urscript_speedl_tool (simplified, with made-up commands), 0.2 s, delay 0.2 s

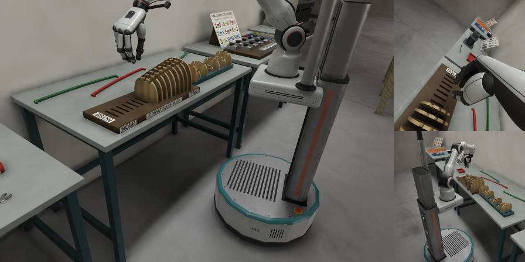R -247 335 1149, 3 100 3, -55 4 -83, 19, tips 21 46 177, 34 87 178, 9 86 178, -14 57 94, -30 55 85. Base. Camera 1381, 3 51 86, 100 -6 0

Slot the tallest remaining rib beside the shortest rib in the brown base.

speedl(in_tool([-0.006, -0.181, 0.017, 0.00, 0.00, 0.00]), a=5)
rq_move(220)
set_thumb([0.000, 0.000, 0.000])
set_index([0.000, 0.000, 0.000])
set_middle([0.000, 0.000, 0.000])
set_ring([0.000, 0.000, 0.000])
set_little([0.000, 0.000, 0.000])
set_base([0.000, 0.000, 0.00])
